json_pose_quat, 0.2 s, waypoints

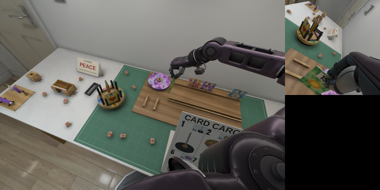R 427 -348 1001, 1 3 -100, 87 50 2, 0, tips 12 33 105, 20 42 105, 5 43 106, -8 35 48, -18 35 44. Base. Head -26 54. Camera 116 -35 1428, 53 -25 -81, -44 -90 0
{"arm": {"position": [0.427, -0.348, 1.001], "rotation": [0.004, -0.500, -0.866, -0.015], "gripper": 0.000, "thumb": [0.012, 0.033, 0.105], "index": [0.020, 0.042, 0.105], "middle": [0.005, 0.043, 0.106], "ring": [-0.008, 0.035, 0.048], "little": [-0.018, 0.035, 0.044]}, "base": [0.000, 0.000, 0.000], "head": [-0.451, 0.940]}

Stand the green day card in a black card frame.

{"arm": {"position": [0.475, -0.271, 1.011], "rotation": [0.004, -0.347, -0.938, -0.021], "gripper": 0.001, "thumb": [0.014, 0.040, 0.102], "index": [0.019, 0.038, 0.104], "middle": [0.005, 0.040, 0.104], "ring": [-0.008, 0.034, 0.049], "little": [-0.018, 0.034, 0.044]}, "base": [0.000, 0.000, 0.001], "head": [-0.449, 0.939]}
